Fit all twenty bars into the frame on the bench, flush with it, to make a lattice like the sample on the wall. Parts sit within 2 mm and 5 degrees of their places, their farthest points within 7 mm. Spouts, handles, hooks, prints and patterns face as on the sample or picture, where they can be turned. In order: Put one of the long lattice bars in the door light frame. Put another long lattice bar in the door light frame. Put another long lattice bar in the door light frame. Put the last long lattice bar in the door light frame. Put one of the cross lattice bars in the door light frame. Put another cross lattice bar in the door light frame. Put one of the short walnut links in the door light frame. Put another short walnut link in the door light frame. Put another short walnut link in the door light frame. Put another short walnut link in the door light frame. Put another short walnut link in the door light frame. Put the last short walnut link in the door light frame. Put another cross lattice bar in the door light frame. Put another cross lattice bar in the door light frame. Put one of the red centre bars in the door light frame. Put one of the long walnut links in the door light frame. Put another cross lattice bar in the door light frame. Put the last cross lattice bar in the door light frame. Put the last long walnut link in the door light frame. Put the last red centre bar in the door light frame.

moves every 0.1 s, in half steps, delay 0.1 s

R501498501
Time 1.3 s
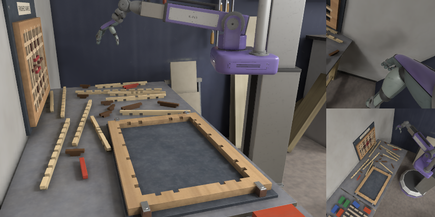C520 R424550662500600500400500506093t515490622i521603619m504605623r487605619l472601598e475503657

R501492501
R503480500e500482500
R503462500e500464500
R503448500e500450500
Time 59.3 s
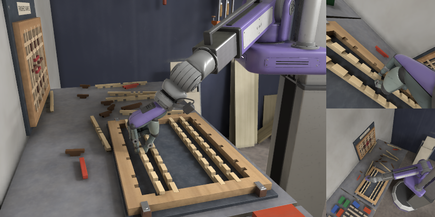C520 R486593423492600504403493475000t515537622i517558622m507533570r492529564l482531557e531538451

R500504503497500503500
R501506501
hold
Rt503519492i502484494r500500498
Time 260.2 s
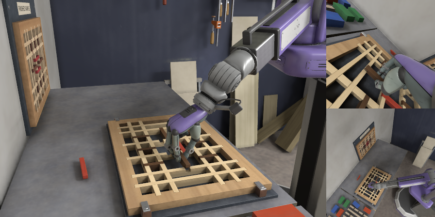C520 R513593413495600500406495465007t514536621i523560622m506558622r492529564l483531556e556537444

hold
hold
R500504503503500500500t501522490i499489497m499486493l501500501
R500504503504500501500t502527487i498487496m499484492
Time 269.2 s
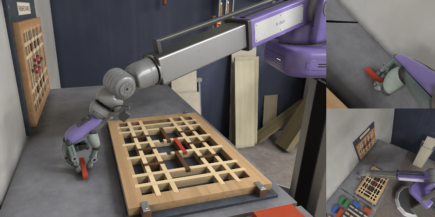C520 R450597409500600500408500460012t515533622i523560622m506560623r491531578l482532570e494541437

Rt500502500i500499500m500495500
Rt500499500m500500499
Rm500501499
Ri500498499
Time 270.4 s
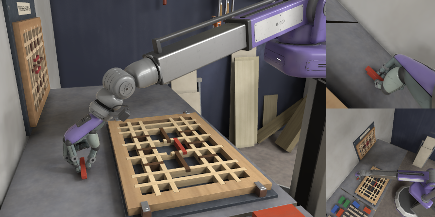C520 R450597409500600500408500460008t516537622i523560622m506559623r492530575l483531566e494541437

R516450507t501516494i499491498m500490496r500499496l501499496
R537446517499502501500r500499496l501499496
R561454526r500499496l501500497
R581470538497504503500r500499496l500500497
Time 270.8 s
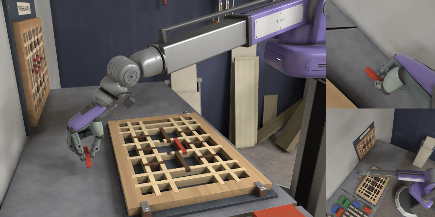C520 R454588410500600499408499460007t515536622i524558622m507558623r492529570l484530561e497534439

R594486542499504504500t501518493r500499496
R599494544499504504500
R598496543499504501500i499493498r500500496l500501499
R598498546499504501500
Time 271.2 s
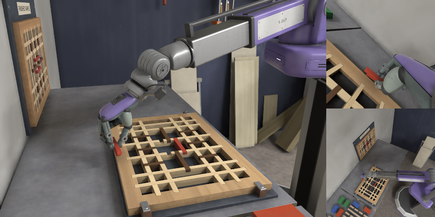C520 R470586417497600498407497463007t515536622i523558622m507558623r492528567l483530558e516531446

R598500546499504501500
R598502543499504501500
R594502542499504501500
R579504536499502501500
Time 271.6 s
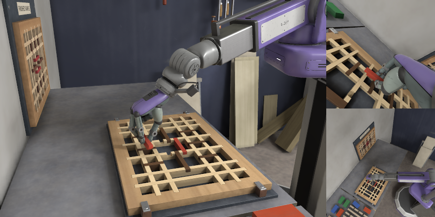C520 R491586426495600497406495466007t514536622i524558622m507558623r492528565l483531557e536531455

R561508529499502501500
R540516519
R521514510
R507508504
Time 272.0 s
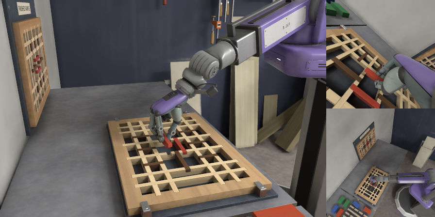C520 R502588431494600496406493467007t514536622i524558622m507558623r492528565l483531557e549533461

hold
hold
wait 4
R500500503
hold
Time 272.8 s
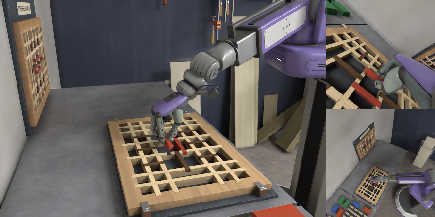C520 R503589431494600496406494467007t514536622i524558622m507558623r492528565l483531557e549534462

hold
hold
R500498500501506499500
R497498500503510497500
R499502499503510497500
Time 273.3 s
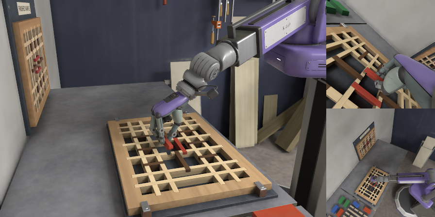C520 R503589432495600497405494469007t514536622i524558622m507558623r492528565l483531557e549534461

R500506500503508497500
R501508501
R500510503499502499500
R500514503t502517493m499490495r500501498l501500500
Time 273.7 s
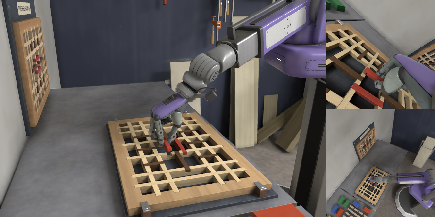C520 R502591431497600499404496473007t514536622i524558622m507558623r492528565l483531557e548534459

R501516501
hold
hold
hold
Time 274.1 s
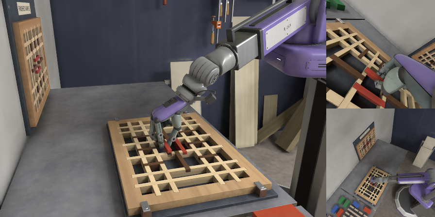C520 R502593431497600498404496474007t514536622i524558622m507558623r492529564l483531556e548536459

R500504503501500501500t503520492i498492497m499488494
R501504504501500504500t504529486i497487495m498483491l500500501
R503506503504500504500t505530485i497486495
R503508503
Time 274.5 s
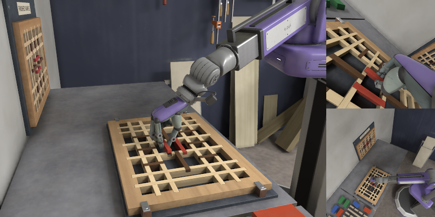C520 R502593432495600499404495474006t515537622i523558622m510558622r492529564l483531556e549537459

R501510501504500501500
R500512500
R501516499504502501500m495482490
R503518500504500501500
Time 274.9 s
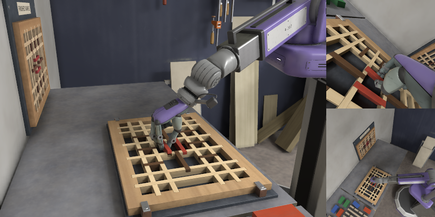C520 R502594432494600501404495474006t516537622i523558622m509558622r492529564l483531557e549538458

R501516501504500501500
hold
Rt505531484m499484492
hold
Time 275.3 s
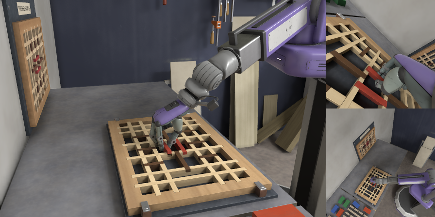C520 R503595431493600503404494473006t514537621i522558622m505558622r492529564l483531557e550539457

hold
R500506506t506532482m504483491
R500502506i498485495m504482491
Rm505482490
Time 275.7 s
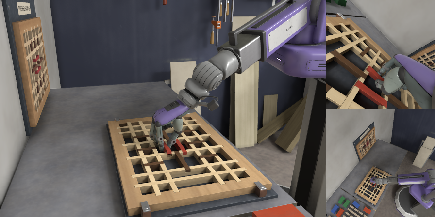C520 R503595431493600503404494473006t514538621i522559622m500558623r492529564l483531557e550539457

R500506506i498484494m503481490
hold
R499508501
R499512501
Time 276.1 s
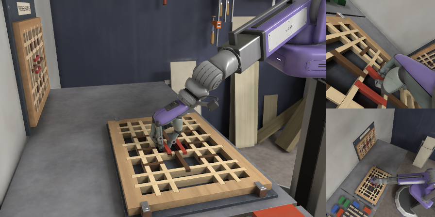C520 R503595432493600503404494473006t515538621i521559622m507559623r492529564l483531557e550538457

R500514503
R500518503
R501520501
hold
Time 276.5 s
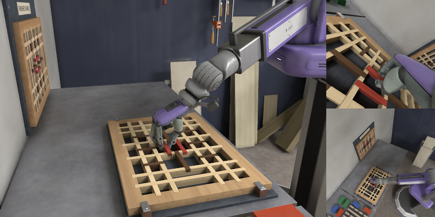C520 R503596432493600503404494474006t515539621i521559622m507559623r492529564l483531557e550539457

hold
R499506501t503524488i500488496m498486493
R499500501t501509497i500496499m499495498r500500499
R497498503t500499500i499500500m501500500r500500501
R499498501i499500500m501500500r499500500
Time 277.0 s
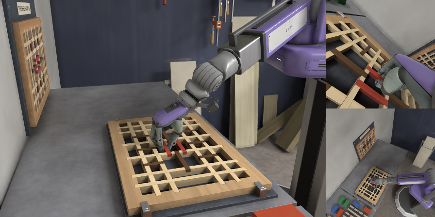C520 R503596432493600504404494474007t515538621i522560622m507560623r492529564l483531557e550539457

R500498503i499500500r500500499
Rt500501500i500501500m500501500r500500499
R500498503t500499500i500503500m500503500
Rt500499499m500503499
Rt500499499i500501500
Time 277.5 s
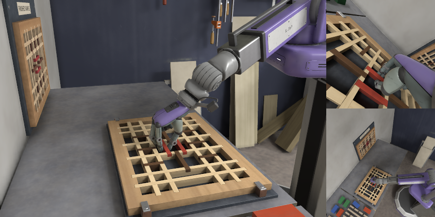C520 R503596432493600503404495474011t515535621i521562622m508562624r492529564l483531557e550539457

R501494501i500499500m500501500
R501476501i500497500
R499454504500498500500t500498500m500501500r500500503l500500502
R496432518499494499500t500498501i501500500m499501500r499501505l500500506
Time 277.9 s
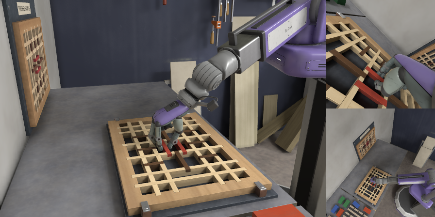C520 R503594432493600503404495474013t515534621i521562622m508563623r492529564l483531557e550538457

R492422534500486497500t500496501i502504500m499502500r499501505l500499507
R488414552500478497500t500493501i502508500m499505500l500501508
R482414564499472496500t500490501i501510501m500508500r500501503l500501504
R478432577497468494500t500489501i501511501m500510500r500501503l500501503
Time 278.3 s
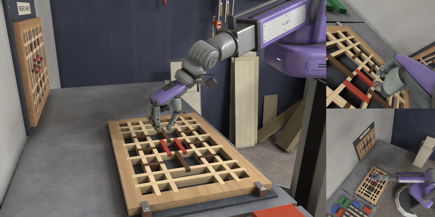C520 R501580437495600503406496465020t515530621i523565622m507566623r492530571l482530563e548525464

R477452584497466494500t500489500i500511500m500511500r500501503l500501502
R478468579499466496500t500492500i500508500m500508500r499501503l500501502
R482474569499470496500t500495500r499501503l500501502
R486482554500476497500r500500502l500501502
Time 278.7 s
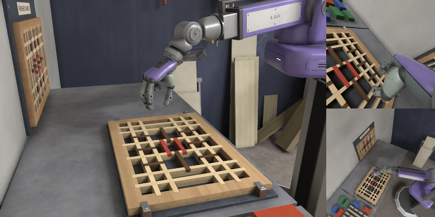C520 R497569452498600500416498446046t515518622i523578623m507578623r492531575l482532567e542516482

R489488540500484497500i500501500r500500502l500501502
R495492523l501500503
R499496510500496500500
hold
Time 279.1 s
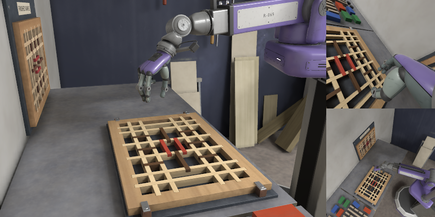C520 R495566461500600500423500436050t515515622i523580623m507580623r491532577l482532569e537513491

hold
hold
hold
hold
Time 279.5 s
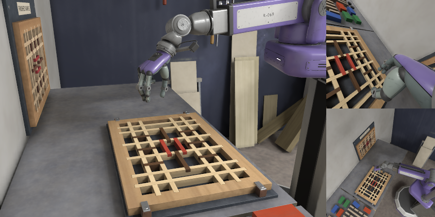C520 R495566461499600500424499435050t515515622i523580623m507580623r491532578l482532570e537513491

hold
hold
hold
hold
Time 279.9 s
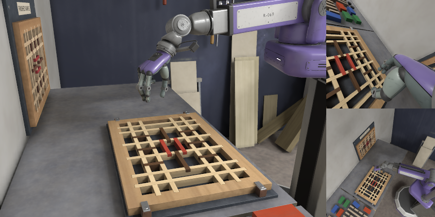C520 R495566461499600500424499435050t515515622i523580623m507580623r491532578l482532570e537513491

hold
hold
hold
hold
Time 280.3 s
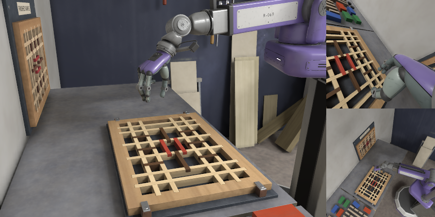C520 R495566461499600500424499435050t515515622i523580623m507580623r491532578l482532570e537513491

done
